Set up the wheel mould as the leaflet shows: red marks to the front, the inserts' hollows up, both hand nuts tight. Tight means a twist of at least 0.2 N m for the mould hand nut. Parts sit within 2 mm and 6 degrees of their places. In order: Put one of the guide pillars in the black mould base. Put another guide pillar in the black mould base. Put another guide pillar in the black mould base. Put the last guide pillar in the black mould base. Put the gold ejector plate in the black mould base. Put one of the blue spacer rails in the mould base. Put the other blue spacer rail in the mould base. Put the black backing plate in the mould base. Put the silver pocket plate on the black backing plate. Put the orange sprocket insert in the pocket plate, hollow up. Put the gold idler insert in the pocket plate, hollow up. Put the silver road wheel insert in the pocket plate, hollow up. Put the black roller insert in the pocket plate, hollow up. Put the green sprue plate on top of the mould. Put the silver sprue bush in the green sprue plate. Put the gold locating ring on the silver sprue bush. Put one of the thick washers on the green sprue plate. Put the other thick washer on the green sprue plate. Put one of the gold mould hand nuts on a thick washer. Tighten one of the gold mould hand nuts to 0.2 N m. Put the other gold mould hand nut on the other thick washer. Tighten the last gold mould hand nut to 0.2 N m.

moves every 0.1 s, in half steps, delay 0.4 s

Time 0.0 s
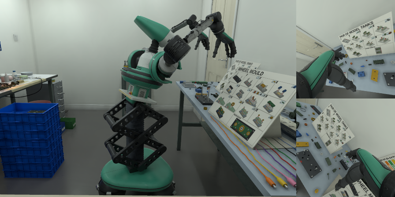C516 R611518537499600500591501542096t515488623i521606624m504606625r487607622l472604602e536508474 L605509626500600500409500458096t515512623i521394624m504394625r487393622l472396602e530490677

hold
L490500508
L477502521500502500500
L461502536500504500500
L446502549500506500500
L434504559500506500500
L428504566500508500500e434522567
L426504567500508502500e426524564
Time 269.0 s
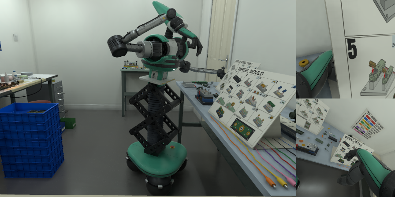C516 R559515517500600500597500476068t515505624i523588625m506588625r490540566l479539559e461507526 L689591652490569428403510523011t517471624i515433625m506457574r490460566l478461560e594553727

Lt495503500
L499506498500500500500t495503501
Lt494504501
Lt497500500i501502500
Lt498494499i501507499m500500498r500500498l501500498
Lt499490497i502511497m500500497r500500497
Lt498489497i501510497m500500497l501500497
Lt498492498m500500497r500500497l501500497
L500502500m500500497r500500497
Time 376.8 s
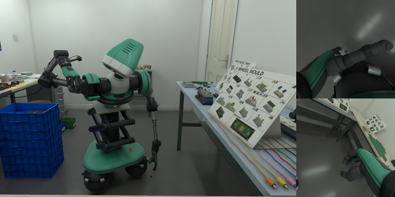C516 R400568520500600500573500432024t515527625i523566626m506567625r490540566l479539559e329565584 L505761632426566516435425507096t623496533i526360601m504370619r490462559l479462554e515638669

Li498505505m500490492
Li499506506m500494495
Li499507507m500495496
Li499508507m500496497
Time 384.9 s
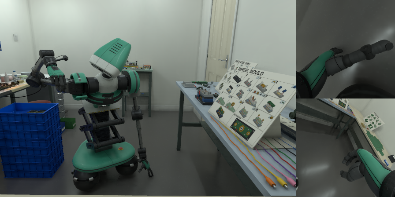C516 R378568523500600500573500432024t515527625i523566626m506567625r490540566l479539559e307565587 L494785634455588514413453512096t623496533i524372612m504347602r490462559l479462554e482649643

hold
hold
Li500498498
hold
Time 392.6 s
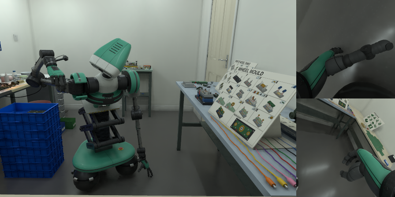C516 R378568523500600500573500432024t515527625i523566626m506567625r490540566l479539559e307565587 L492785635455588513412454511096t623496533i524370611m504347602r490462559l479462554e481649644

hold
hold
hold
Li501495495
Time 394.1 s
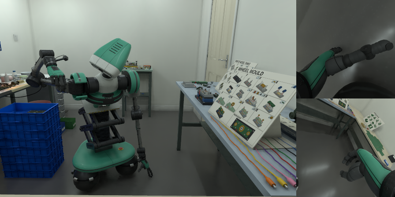C516 R378568523500600500573500432024t515527625i523566626m506567625r490540566l479539559e307565587 L492785635455588513412454511096t623496533i526365606m504347602r490462559l479462554e481649644

hold
Li500499499
hold
hold
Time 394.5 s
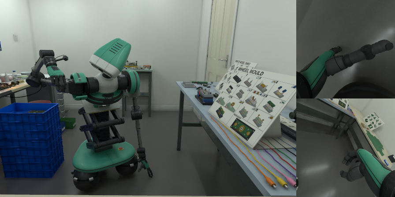C516 R378568523500600500573500432024t515527625i523566626m506567625r490540566l479539559e307565587 L492785635455588513412454511096t623496533i526365607m504347602r490462559l479462554e481649644

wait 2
L500498500
L500496500i500498498
L500494500i500497497
L500492500i500496496
L501490502
L503488501
L500490500i500497497
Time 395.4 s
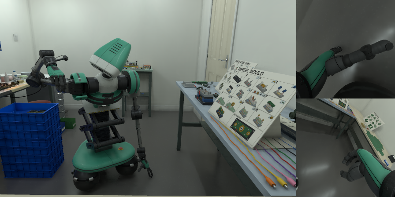C516 R378568523500600500573500432024t515527625i523566626m506567625r490540566l479539559e307565587 L492784635455588513412454511096t623496533i525365607m504347602r490462559l479462554e481648647

L497492499
L500496500
Li500500499
hold
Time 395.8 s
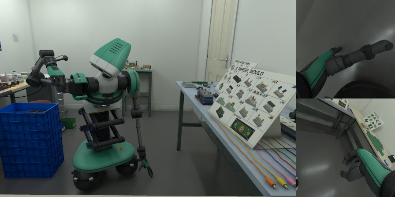C516 R378568523500600500573500432024t515527625i523566626m506567625r490540566l479539559e307565587 L492782635455588513412454511096t623496533i525363604m504347602r490462559l479462554e480647653

hold
Li498509508
Li498512510
Li498512509
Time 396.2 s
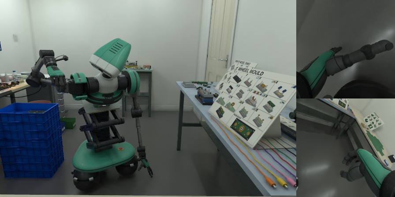C516 R378568523500600500573500432024t515527625i523566626m506567625r490540566l479539559e307565587 L492782635455588513412454511096t623496533i525363605m504347602r490462559l479462554e480647654

Li499507505
hold
hold
hold
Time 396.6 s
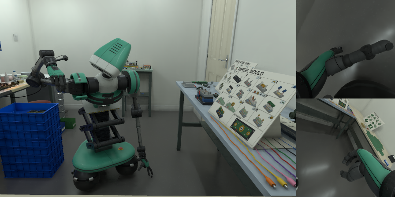C516 R378568523500600500573500432024t515527625i523566626m506567625r490540566l479539559e307565587 L492782635455588513412454511096t623496533i523375615m504347602r490462559l479462554e480647654

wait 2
L505500496
L509500491
L509502491
L508504494
L503508497
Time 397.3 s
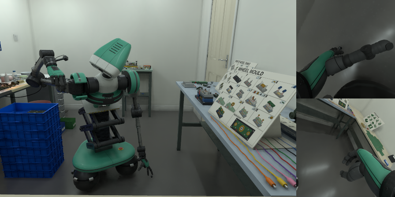C516 R378568523500600500573500432024t515527625i523566626m506567625r490540566l479539559e307565587 L492782635455588513412454511096t623496533i523379617m504347602r490462559l479462554e480647654

L501510497
L500510500
L500508500
L500504500
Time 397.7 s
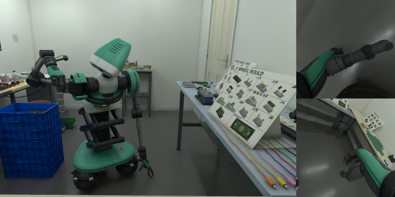C516 R378568523500600500573500432024t515527625i523566626m506567625r490540566l479539559e307565587 L494783634455588513412454511096t623496533i523379617m504347602r490462559l479462554e481648650

L497502499
hold
L499500498
L499500498
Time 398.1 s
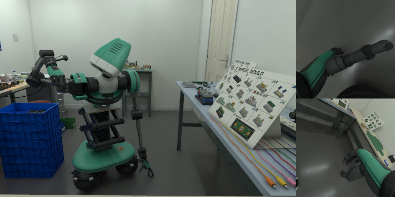C516 R378568523500600500573500432024t515527625i523566626m506567625r490540566l479539559e307565587 L495785633455588513412454511096t623496533i523379617m504347602r490462559l479462554e482649644

hold
hold
hold
hold
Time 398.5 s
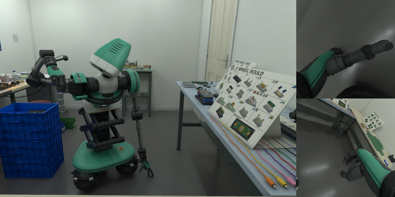C516 R378568523500600500573500432024t515527625i523566626m506567625r490540566l479539559e307565587 L494785633455588513412454511096t623496533i523379617m504347602r490462559l479462554e482649643

hold
hold
Li501494496
hold
Li501494496
Li501495496
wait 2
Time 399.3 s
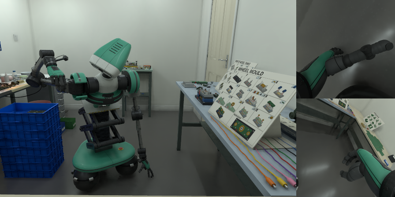C516 R378568523500600500573500432024t515527625i523566626m506567625r490540566l479539559e307565587 L494785633455588513412454511096t623496533i523374614m504347602r490462559l479462554e482649643

Li500497497
hold
hold
Li501495496
hold
Li501495495
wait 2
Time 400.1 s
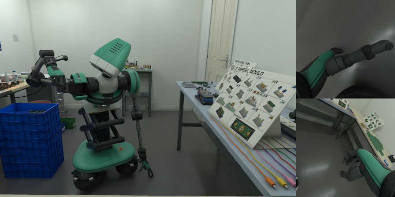C516 R378568523500600500573500432024t515527625i523566626m506567625r490540566l479539559e307565587 L494785633455588513412454511096t623496533i524371612m504347602r490462559l479462554e482649643

Li500496497
hold
hold
Li500499499
hold
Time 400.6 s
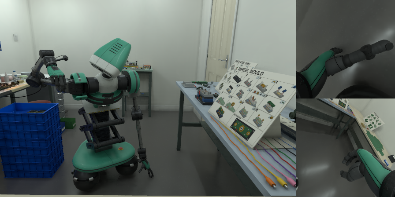C516 R378568523500600500573500432024t515527625i523566626m506567625r490540566l479539559e307565587 L494785633455588513412454511096t623496533i525369610m504347602r490462559l479462554e482649643

hold
L500498500
L500496500
L500496500
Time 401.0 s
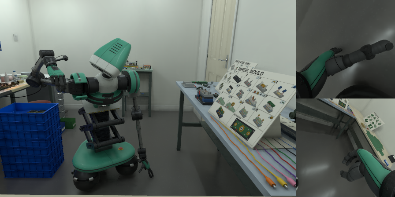C516 R378568523500600500573500432024t515527625i523566626m506567625r490540566l479539559e307565587 L494785633455588513412454511096t623496533i525368609m504347602r490462559l479462554e482649643

L500494500
L500492500
L501490502
L501490502
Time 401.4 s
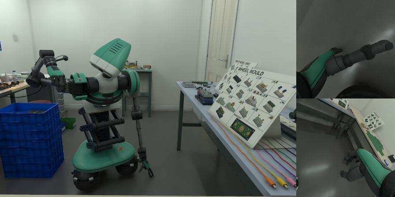C516 R378568523500600500573500432024t515527625i523566626m506567625r490540566l479539559e307565587 L494784633455588513412454511096t623496533i525368609m504347602r490462559l479462554e481649645

L500488500
L500484500
L500482500
L500484500
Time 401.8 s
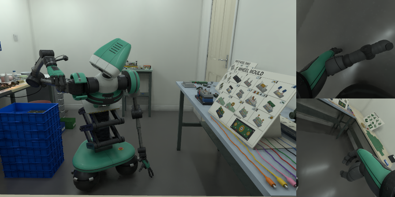C516 R378568523500600500573500432024t515527625i523566626m506567625r490540566l479539559e307565587 L494783633455588514412454511096t623496533i525368609m504347602r490462559l479462554e481648651

L500486500
L500490500
L500494500e510496508
Le509498505
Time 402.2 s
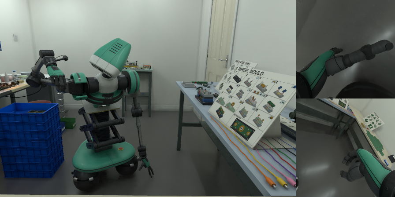C516 R378568523500600500573500432024t515527625i523566626m506567625r490540566l479539559e307565587 L494779633455588513412454511096t623496533i525368609m504347602r490462559l479462554e481646658

L502498499
hold
hold
hold
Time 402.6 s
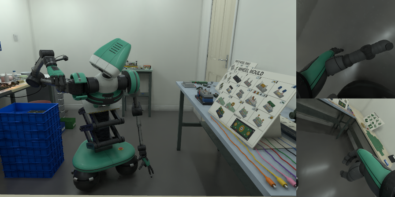C516 R378568523500600500573500432024t515527625i523566626m506567625r490540566l479539559e307565587 L494778633455588513412454511096t623496533i525368609m504347602r490462559l479462554e482645660

hold
hold
Li499507505
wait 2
Li500498499
hold
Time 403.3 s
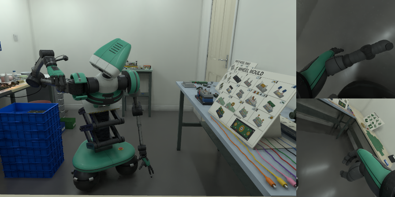C516 R378568523500600500573500432024t515527625i523566626m506567625r490540566l479539559e307565587 L494777633455588513412454511096t623496533i525368609m504347602r490462559l479462554e482645660

hold
Li500499499
hold
hold
